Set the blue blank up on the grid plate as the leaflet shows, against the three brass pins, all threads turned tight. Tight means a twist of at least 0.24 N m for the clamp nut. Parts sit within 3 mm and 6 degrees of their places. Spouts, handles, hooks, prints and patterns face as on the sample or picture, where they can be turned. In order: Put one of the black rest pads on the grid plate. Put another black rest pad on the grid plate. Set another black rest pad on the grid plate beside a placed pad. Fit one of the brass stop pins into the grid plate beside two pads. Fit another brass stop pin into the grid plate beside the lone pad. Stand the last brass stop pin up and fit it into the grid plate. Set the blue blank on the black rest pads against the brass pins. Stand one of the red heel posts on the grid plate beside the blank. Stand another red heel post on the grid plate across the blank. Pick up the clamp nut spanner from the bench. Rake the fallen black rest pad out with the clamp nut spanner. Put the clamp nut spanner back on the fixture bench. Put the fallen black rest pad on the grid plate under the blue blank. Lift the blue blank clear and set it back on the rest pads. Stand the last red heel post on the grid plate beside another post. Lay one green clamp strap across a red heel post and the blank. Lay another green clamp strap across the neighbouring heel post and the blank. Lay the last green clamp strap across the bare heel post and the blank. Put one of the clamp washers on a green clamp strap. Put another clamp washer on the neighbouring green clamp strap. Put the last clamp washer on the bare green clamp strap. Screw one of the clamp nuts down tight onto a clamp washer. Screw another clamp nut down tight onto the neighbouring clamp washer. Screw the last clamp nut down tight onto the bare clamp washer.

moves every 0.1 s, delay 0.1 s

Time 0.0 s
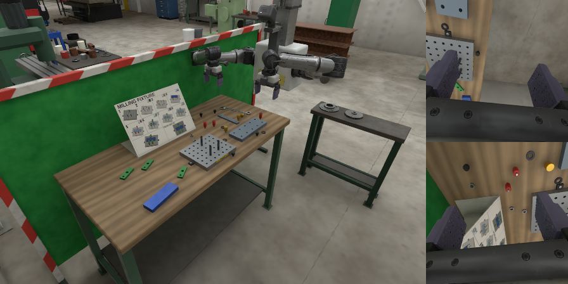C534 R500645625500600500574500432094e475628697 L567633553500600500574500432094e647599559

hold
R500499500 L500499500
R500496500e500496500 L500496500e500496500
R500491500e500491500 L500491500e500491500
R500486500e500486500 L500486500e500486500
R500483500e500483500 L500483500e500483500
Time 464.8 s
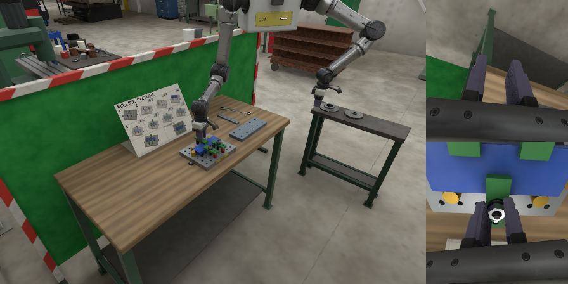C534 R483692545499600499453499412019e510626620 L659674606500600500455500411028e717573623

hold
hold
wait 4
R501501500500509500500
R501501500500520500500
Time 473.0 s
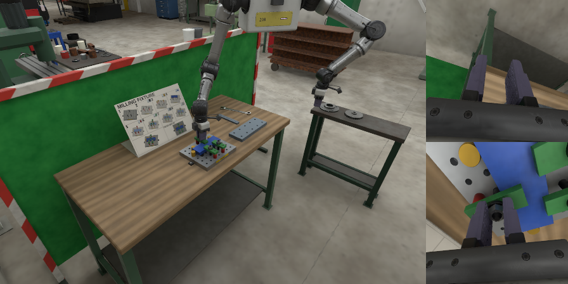C534 R483692545500600499548499412018e497624623 L659674606500600500455500411028e717573623

R499499500500516500500
hold
hold
R499499500500505500500
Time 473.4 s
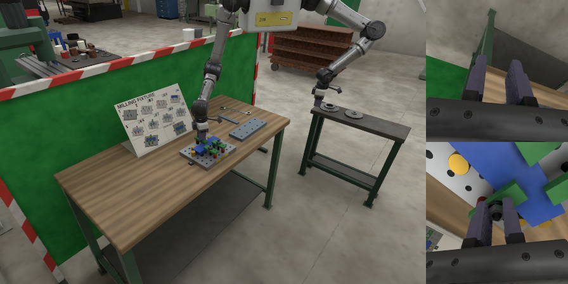C534 R483692545500600499531499405018e499625622 L659674606500600500455500411028e717573623

R499499500500511500500
R499499500500514500500
R499499500500515500500
R499499500500519500500
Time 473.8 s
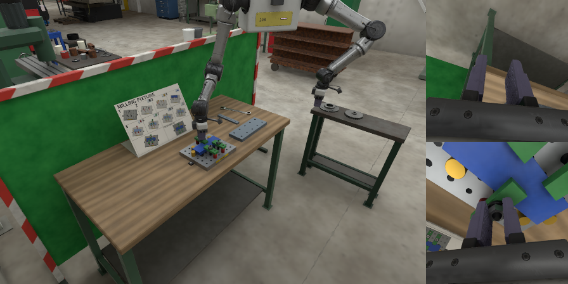C534 R483692545499600499514499401018e503625622 L659674606500600500455500411028e717573623

R499499500500523500500e509502499
R499499500500516500500
hold
hold
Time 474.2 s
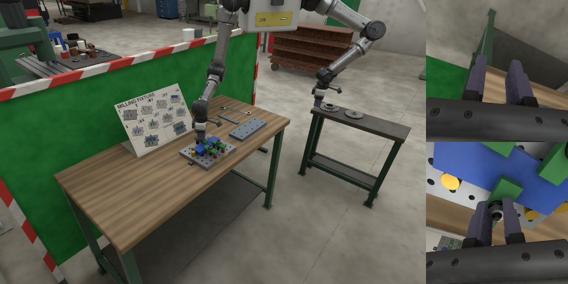C534 R483692545499600500490500401018e505626621 L659674606500600500455500411028e717573623

R499499500500506500500
R499499500500512500500
R499499500500514500500
R499499500500516500500
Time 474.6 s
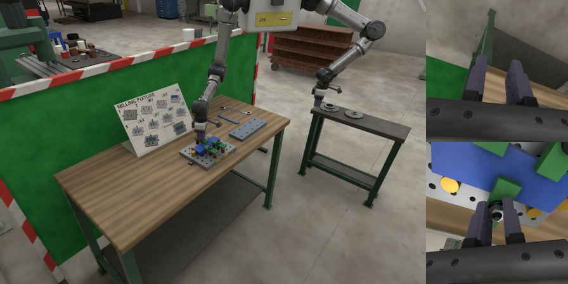C534 R483692545499600500479500402018e507626621 L659674606500600500455500411028e717573623

R499499500500521500500
R499499500499524500500
R500499500499517500500
R500499500500507500500
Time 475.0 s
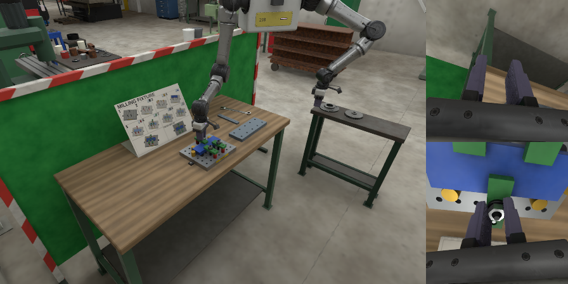C534 R482692545499600499453499412020e512627619 L659674606500600500455500411028e717573623

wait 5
R500498499
hold
hold
R500498499500501500510
R500498499500501500509
hold
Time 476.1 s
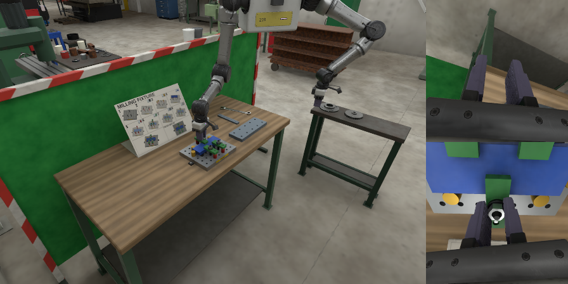C534 R483692545499600500450499413020e512627619 L659674607500600500455500411028e717573623

hold
hold
hold
hold
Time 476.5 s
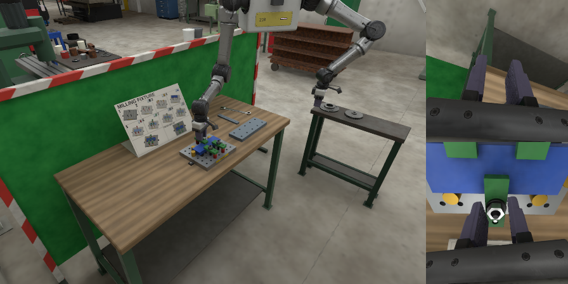C534 R482691545499600500450499413029e512627619 L659674606500600500455500411028e717573623

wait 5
R501501501
hold
hold
hold
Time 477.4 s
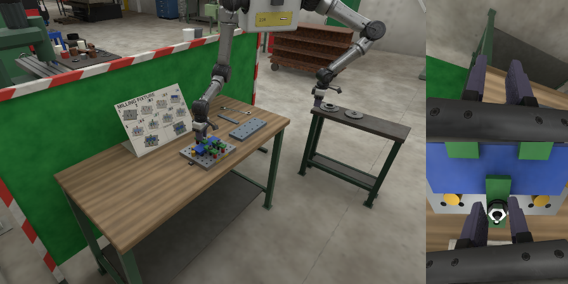C534 R483692545499600500450499413029e513627619 L659674606500600500455500411028e717573623

R500494500
R500486499500500500540
R502475498500500500540
R506466496500500500540
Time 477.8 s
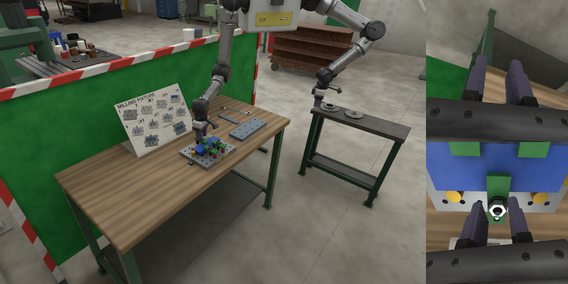C534 R483687545499600500450499413029e513627620 L659674606500600500455500411028e717573623

R516464491500500500540
R526465485500500500540
R533465480500500499540
R534466480500500500540
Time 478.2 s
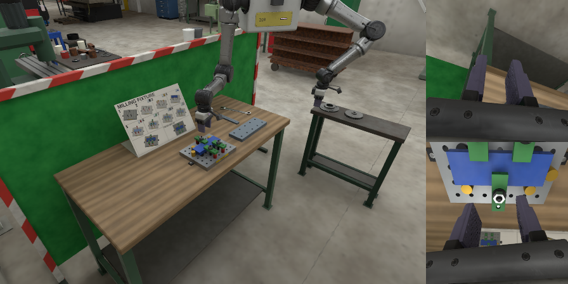C534 R491672540499600499450499414057e519627617 L659674606500600500455500411028e717573623

R532468481500500500532e513496484
R529472483
R520480488
R513488492
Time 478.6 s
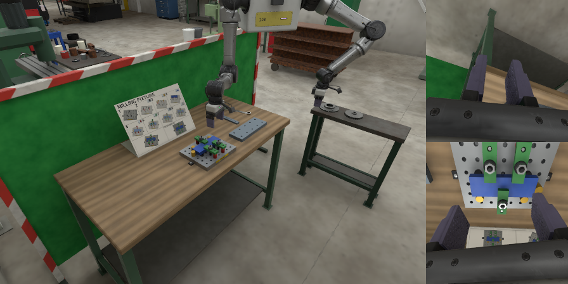C534 R504659532499600499450499413093e524625611 L659674606500600500455500411028e717573623

R505495497
R501498499
hold
hold
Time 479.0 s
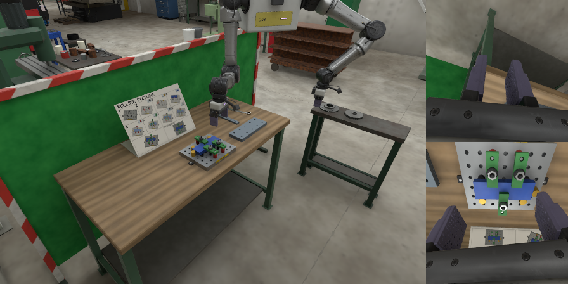C534 R506657531500600499450499414094e525625610 L659674606500600500455500411028e717573623

hold
hold
hold
hold
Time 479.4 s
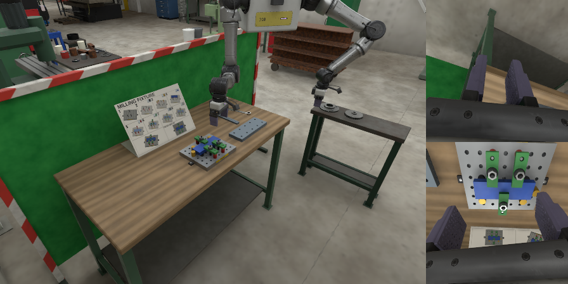C534 R506657531500600499450499413094e525625610 L659674606500600500455500411028e717573623

hold
hold
hold
hold
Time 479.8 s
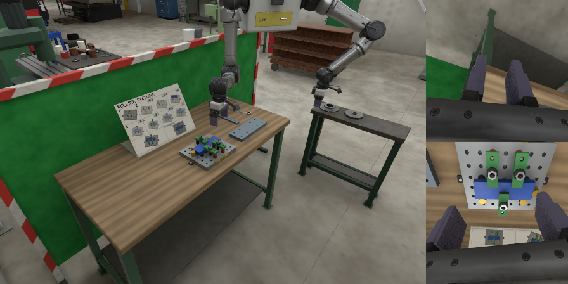C534 R506657531500600499450499413094e525625610 L659674606500600500455500411028e717573623

done
